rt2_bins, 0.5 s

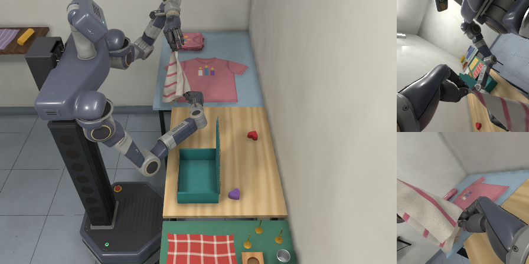R 366 269 131, -67 69 -25, 72 69 -1, 0, tips 12 42 125, 21 50 126, 2 52 126, -13 47 122, -28 49 109. L 324 277 385, 26 -47 -84, 23 88 -42, 0, tips 15 -42 124, 21 -50 126, 8 -49 127, -12 -47 121, -28 -49 109. Base. Camera 427 -1057 1178, 0 71 -70, 100 -1 -1

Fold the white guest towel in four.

0 128 128 128 128 128 128 254 128 128 128 128 128 128 128 128 128 128 128 128 128 128 128 128 128 128 128 128 128 255 128 128 128 128 128 128 128 128 128 128 128 128 128 128 128 128 128 128
